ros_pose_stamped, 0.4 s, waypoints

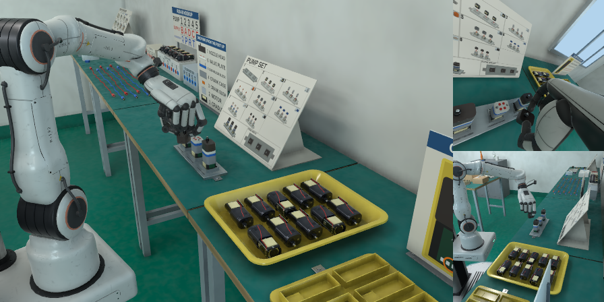R 491 108 112, 1 -3 -100, 44 -90 3, 13, tips 25 42 155, 26 89 156, 9 64 89, -15 60 80, -31 60 72. Base. Camera -145 -846 585, 59 69 -42, 76 -65 -2
pose: {position: {x: 0.4913, y: 0.1078, z: 0.1118}, orientation: {x: 0.974, y: 0.226, z: 0.000, w: 0.018}}
gripper: {position: 0.0130}
thumb: {thumb_x: 0.0247, thumb_y: 0.0423, thumb_z: 0.1546}
index: {index_x: 0.0262, index_y: 0.0890, index_z: 0.1562}
middle: {middle_x: 0.0089, middle_y: 0.0642, middle_z: 0.0886}
ring: {ring_x: -0.0145, ring_y: 0.0601, ring_z: 0.0796}
little: {little_x: -0.0313, little_y: 0.0597, little_z: 0.0720}
base: {forward: 0.0000, left: 0.0000, turn_left: 0.000}

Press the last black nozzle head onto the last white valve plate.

pose: {position: {x: 0.5148, y: 0.1182, z: 0.1184}, orientation: {x: 0.930, y: 0.367, z: 0.002, w: 0.014}}
gripper: {position: 0.0000}
thumb: {thumb_x: 0.0266, thumb_y: 0.0622, thumb_z: 0.1458}
index: {index_x: 0.0288, index_y: 0.0705, index_z: 0.1474}
middle: {middle_x: 0.0090, middle_y: 0.0642, middle_z: 0.0884}
ring: {ring_x: -0.0148, ring_y: 0.0605, ring_z: 0.0791}
little: {little_x: -0.0307, little_y: 0.0596, little_z: 0.0720}
base: {forward: 0.0000, left: -0.0002, turn_left: 0.000}
